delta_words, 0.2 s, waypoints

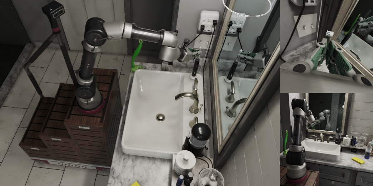R 317 1016 1051, 76 47 46, 51 1 -86, 8. Camera 2226, -1 80 60, 100 1 0

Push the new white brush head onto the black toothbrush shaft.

R down 9 close 8
